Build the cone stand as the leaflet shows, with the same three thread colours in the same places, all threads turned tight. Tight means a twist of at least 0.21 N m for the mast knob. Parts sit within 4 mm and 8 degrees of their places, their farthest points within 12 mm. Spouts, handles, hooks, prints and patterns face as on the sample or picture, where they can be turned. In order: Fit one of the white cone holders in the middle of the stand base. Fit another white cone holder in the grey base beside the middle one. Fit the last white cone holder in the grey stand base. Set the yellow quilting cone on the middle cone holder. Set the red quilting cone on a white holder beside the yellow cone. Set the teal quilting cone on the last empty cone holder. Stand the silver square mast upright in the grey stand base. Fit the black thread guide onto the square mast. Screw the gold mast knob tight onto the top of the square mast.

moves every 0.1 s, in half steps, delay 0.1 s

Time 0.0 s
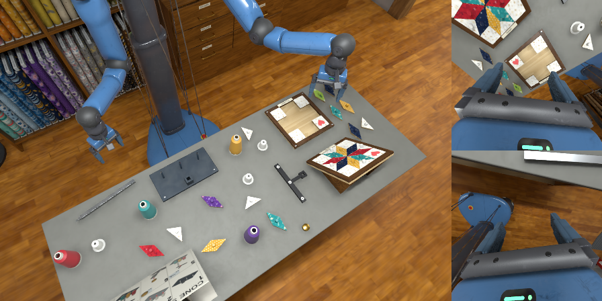C562 R379759384501600493440495420094e386715467 L594714424504600491404507528094e532680476

hold
B500497500
B499488500
B498476500
B498464500
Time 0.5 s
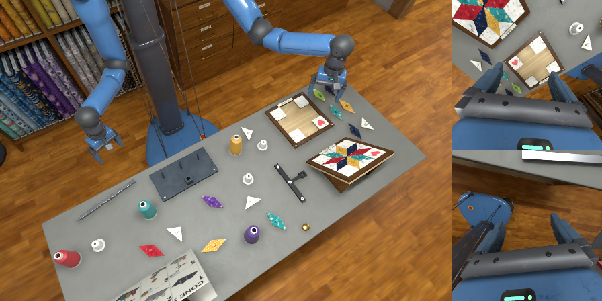C562 R378758383501600493440494420094e384715466 L593715423504600491404506528094e530680475

B498456500
B497451499
B496449499
B497450500
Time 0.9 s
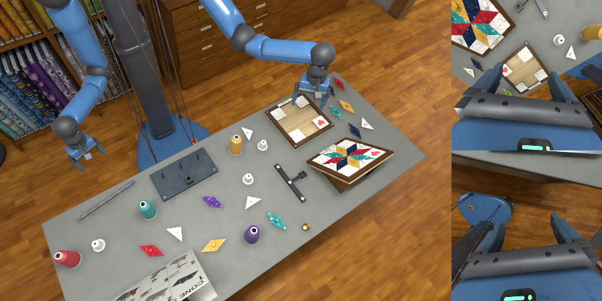C562 R356759371501600493440495420094e363715454 L571714410505600492404507529094e509680463

B497455500
B498462500
B498471500
L505502503 B499482500
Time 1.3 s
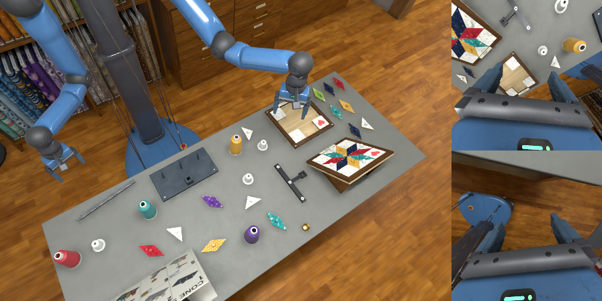C562 R342759363501600493440495420094e350715447 L557714403505600492404507529094e496680456

B499493500
hold
hold
hold
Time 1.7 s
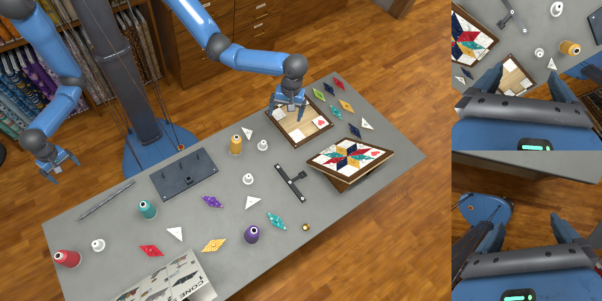C562 R339759362501600493440495420094e346715444 L554714401505600492404507529094e492680453

hold
hold
hold
hold
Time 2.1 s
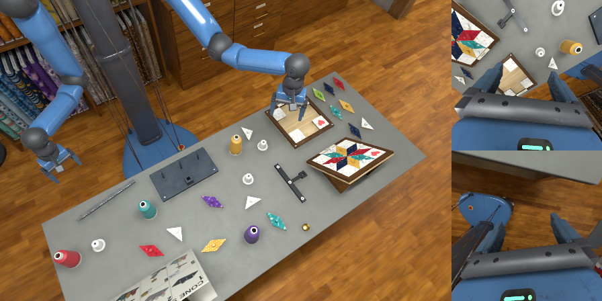C562 R339759362501600493440495420094e346715445 L554714401504600491404507529094e492680453

hold
hold
L495522504493488504460
L484546502483474507500
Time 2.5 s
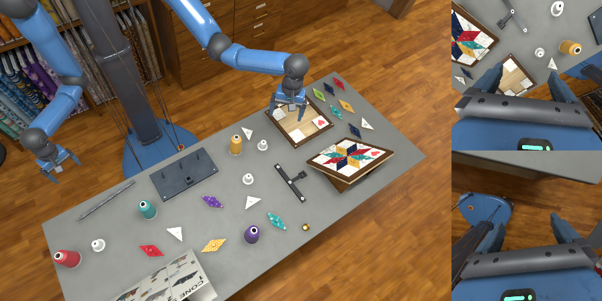C562 R340758362501600493440495420094e346715445 L554716402504599489403506525094e491682454

L478566502477462506500
L474578503470454504500
L472586504468452503500
L474588505467450501500
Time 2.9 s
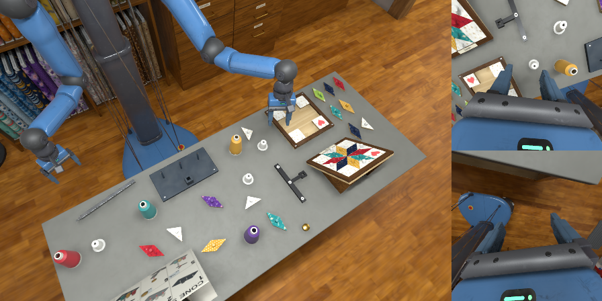C562 R339759362501600493440495420094e346715444 L549733402506595470400504491054e482695465

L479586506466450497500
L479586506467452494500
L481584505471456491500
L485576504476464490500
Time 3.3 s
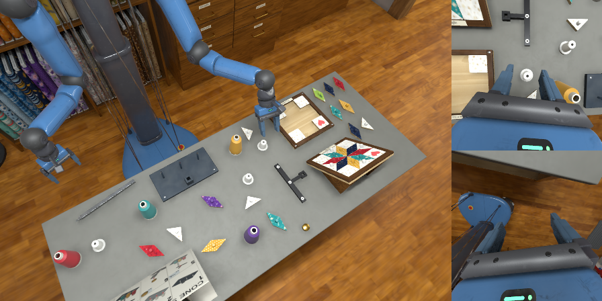C562 R340758362501600493440495420094e346715444 L544752403524585454411500455054e465707477

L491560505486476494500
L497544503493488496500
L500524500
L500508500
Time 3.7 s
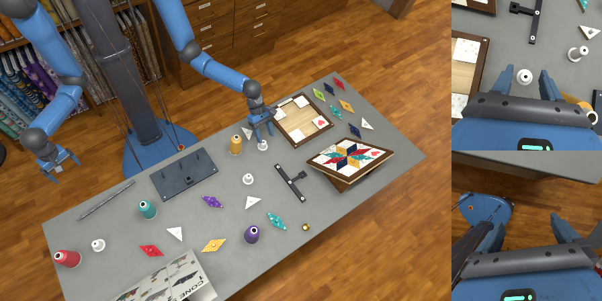C562 R339759362501600493440495420094e346715445 L543762404532581451416500445054e460710480

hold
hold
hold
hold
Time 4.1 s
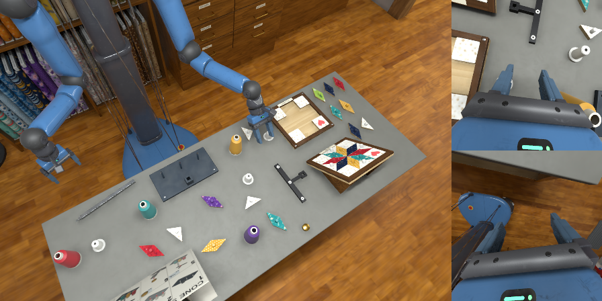C562 R339759362501600493440495420094e346715444 L543762404532581451416500445054e459710480

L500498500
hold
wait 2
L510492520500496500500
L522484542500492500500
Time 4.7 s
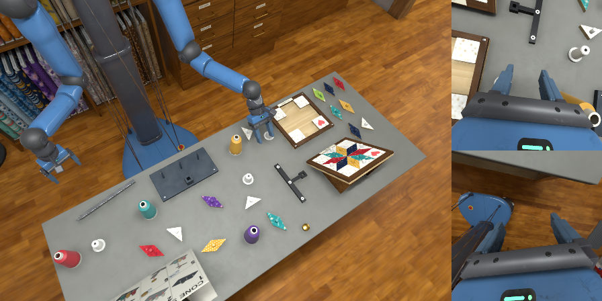C562 R340759362501600493440495420094e346715445 L543762404532581451416500445054e459710480

L532480557500490500500
L535484561500490500500
L526504543500492500500
L512524522
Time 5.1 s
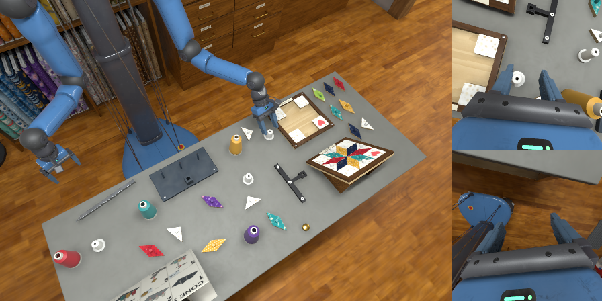C562 R339759362501600493440495420094e346715444 L549758415535581453420500440054e460711483

L504520507
hold
hold
hold
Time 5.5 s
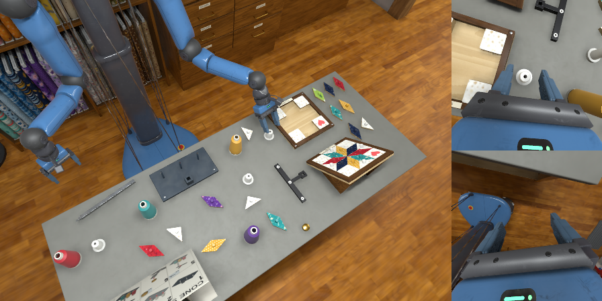C562 R340759362501600493440495420094e346715445 L551762418536581454421500438054e460711484

L500512500
L499526498
L499536498
L500540500
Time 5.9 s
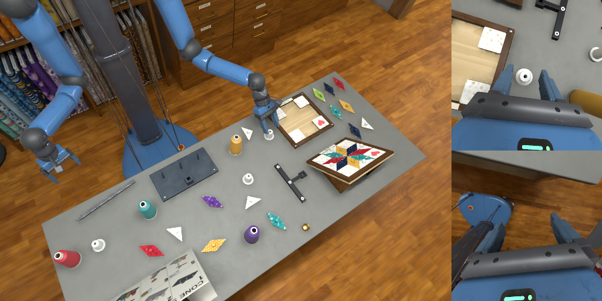C562 R339759362501600493440495420094e346715445 L551766418536581454421500438054e460710484

L498540501
L498534501
L500524500
L500516500
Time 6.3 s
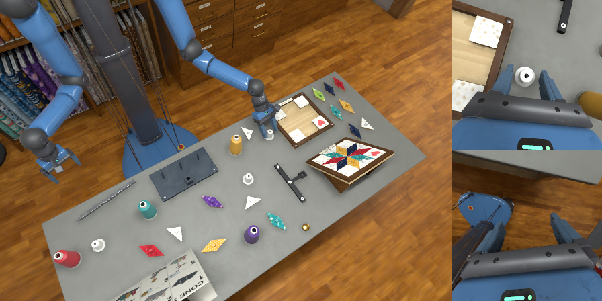C562 R339759362501600493440495420094e346715445 L551774418536581454421500438054e461710483

L500508500
hold
hold
L498500501500500500492
hold
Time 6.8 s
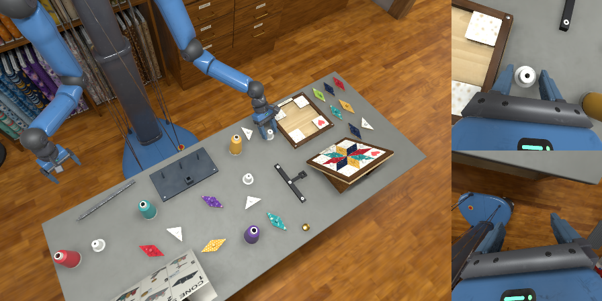C562 R339759362501600493440495420094e346715445 L551775418536581454421500438054e462710483

hold
L500498500500500500492
hold
L500500500500500500492
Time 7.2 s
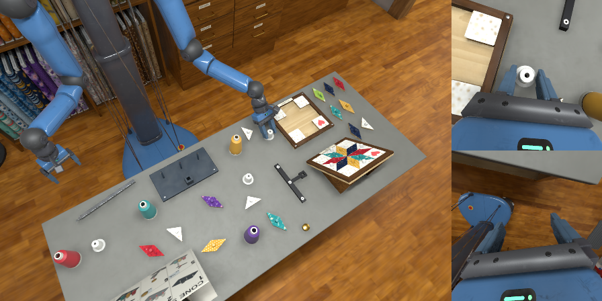C562 R339759362501600493440495420094e346715445 L551775418536581454421500438041e462710483

hold
L500500500500500500492
hold
hold
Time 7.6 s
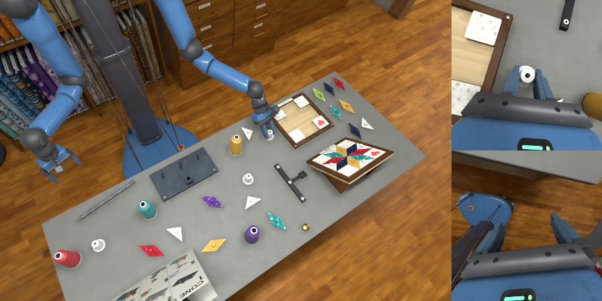C562 R339759362501600493440495420094e346715445 L551776418536581454421500438031e462710483

L500496500
L496476499500500500492
L488454495500502500500
L472436487500506500500
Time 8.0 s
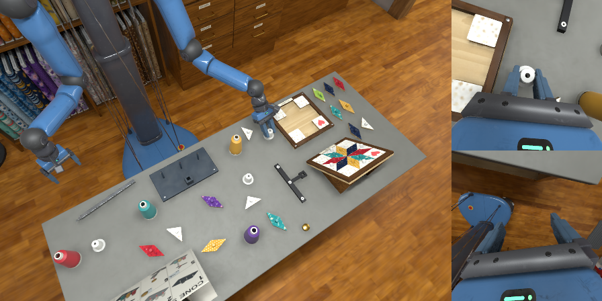C562 R340759362501600493440495420094e346715445 L550772417536581454421500438030e461710483

L457422481500510500500
L444418476500514500500
L436420470498516501500
L429428468499518502500
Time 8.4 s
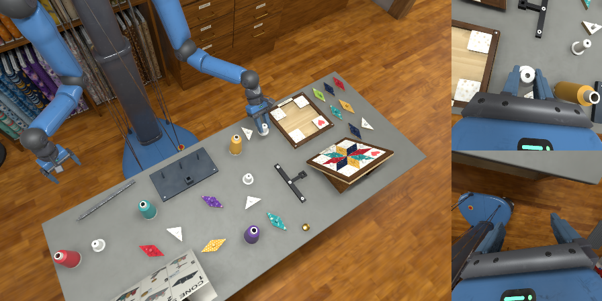C562 R339759362501600493440495420094e346715445 L538753412532581450416500446030e453712486

L424434465501520502500
L417444461500520500500
L410456458500522500500
L403474456501524502500
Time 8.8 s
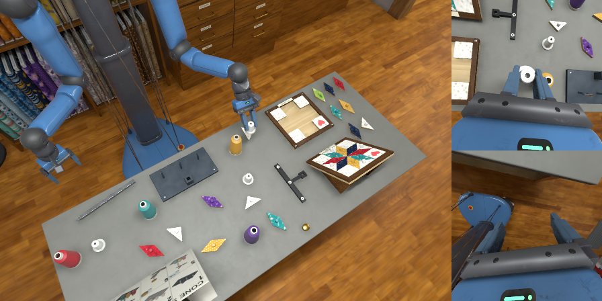C562 R340759362501600493440495420094e346715445 L522742405525581447409500458030e449713486

L400488455499524502500
L400504455498524501500
L403514456498524501500
L403518456500522500500
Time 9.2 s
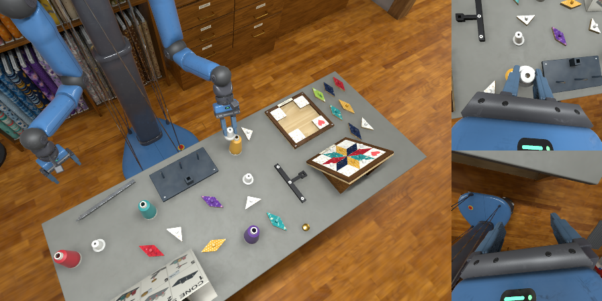C562 R339759362501600493440495420094e346715445 L498741394514581443403500477030e442714489

L401518457500522500500
L401518457500524500500
L401514457499524502500
L401512457499522502500
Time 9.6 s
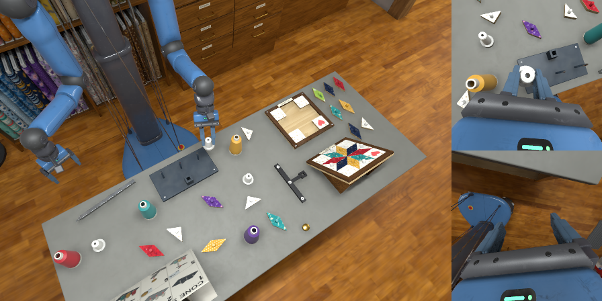C562 R339759362501600493440495420094e346715445 L479744386505581442400500492030e440714490

L403512456500522500500
L406514459500522500500
L415520463499520502500
L439526473499514502500
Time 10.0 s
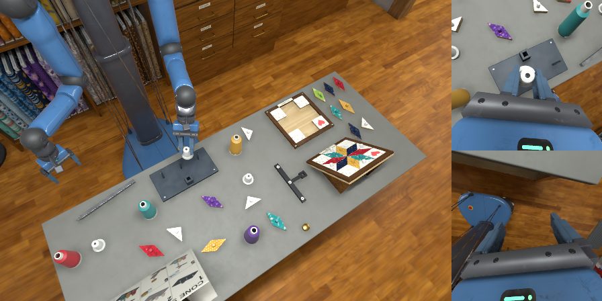C562 R339759362501600493440495420094e346715445 L457747377495581442400500508030e439714487

L462528483500508500500
L484518494500504500500
hold
hold
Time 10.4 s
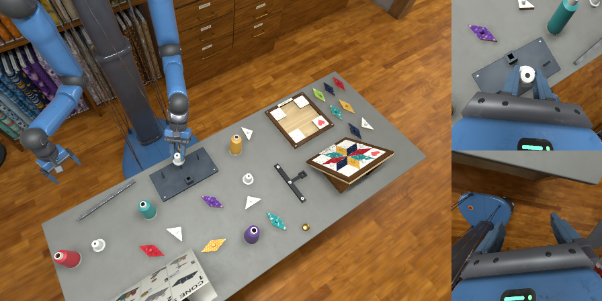C562 R339759362501600493440495420094e346715445 L450752374492581442401500514030e438714486

hold
L500506500
L500514500
L501520502
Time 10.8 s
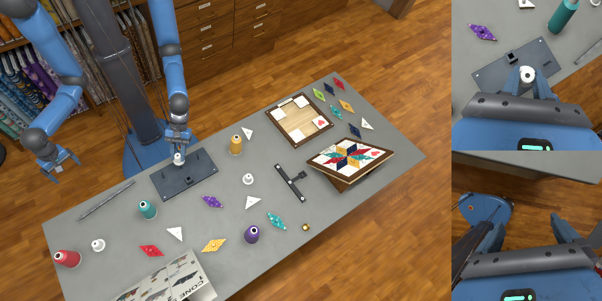C562 R339759362501600493440495420094e346715445 L450753374492581442401500514030e438714486

L501526502
L500532500
L500534500
L500536500
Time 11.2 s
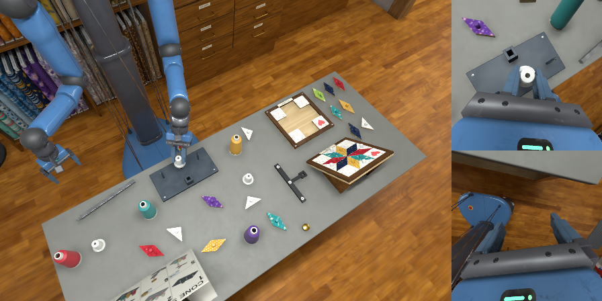C562 R339759362501600493440495420094e346715445 L450760374492581442401500514030e438714486

L501538502
L500534500
L500530500
L500524500
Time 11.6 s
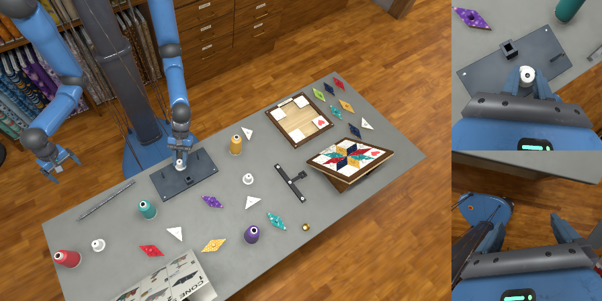C562 R339759362501600493440495420094e346715445 L450768374492581442401500514030e438714486

L501522502
L500516500
L500510500
L500506500
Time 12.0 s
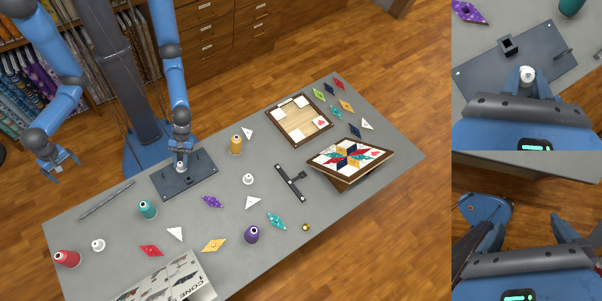C562 R339759362501600493440495420094e346715445 L450772374492581442401500514030e438714486

hold
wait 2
L500500500
hold
hold
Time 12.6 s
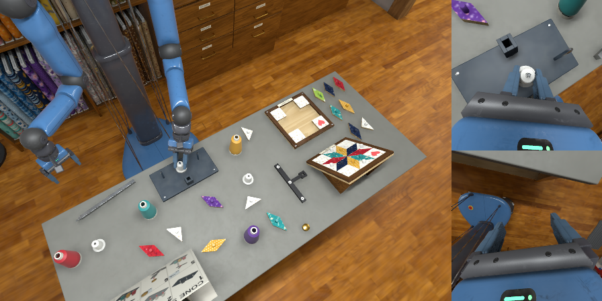C562 R339759362501600493440495420094e346715445 L450772374492581442401500514030e438714486

hold
L500500500500500500524
hold
hold
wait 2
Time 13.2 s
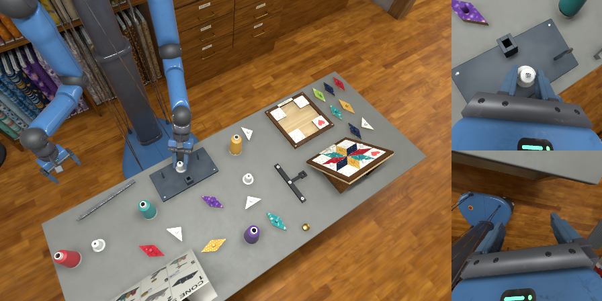C562 R339759362501600493440495420094e346715444 L450772374492581442401500514044e438714486

hold
L501492502
L500472508
L509454512500498500500
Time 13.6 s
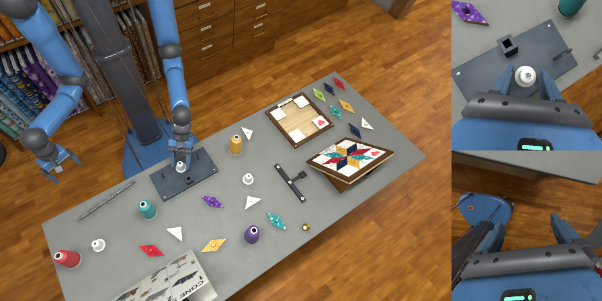C562 R339759362501600493440495420094e346715444 L450770375492581442401500514054e438714487

L531446508500494500500
L558452501500490500500
L582470490500486500500
L595488482500484500500
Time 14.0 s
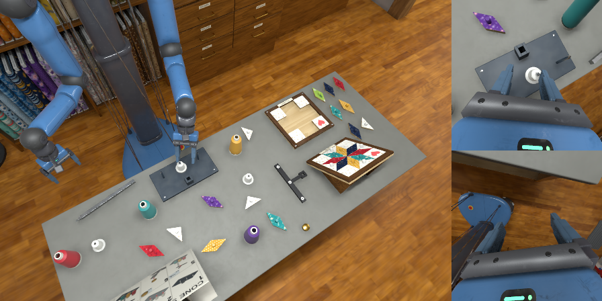C562 R339759362501600493440495420094e346715444 L459760375495581441400500508054e439714487

L598496479500482500500
L600494479499482498500
L600494481499482498500
L599494481500482500500
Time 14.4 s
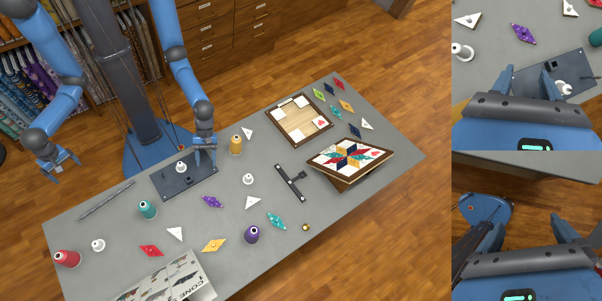C562 R340759362501600493440495420094e346715445 L481759371503581441400500495054e444713479

L597494482498482501500
L599494481498482499500
L599494481499482498500
L597496482499482498500
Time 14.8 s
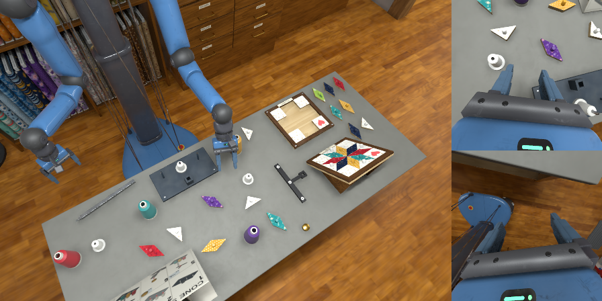C562 R339759362501600493440495420094e346715445 L503758366511580441402499481054e453709470

L591502483500484500500
L577508485500486500500
L549518491499490498500
L526522497499494498500
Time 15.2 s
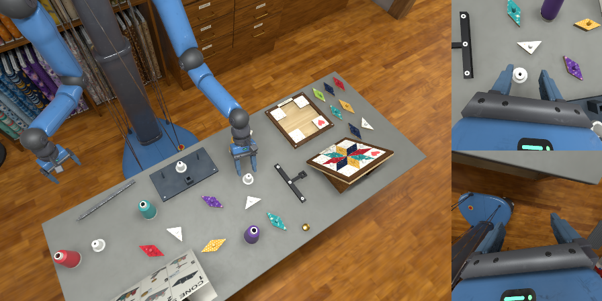C562 R340759362501600493440495420094e346715445 L522759362517580442404499470054e463702460

L508514500
hold
L498498501
hold
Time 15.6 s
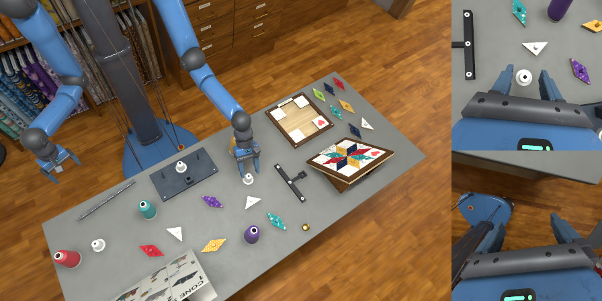C562 R339759362501600493440495420094e346715445 L524762362519580443405500469054e465701459

L500504500
L500516500
L500528500
L498538501
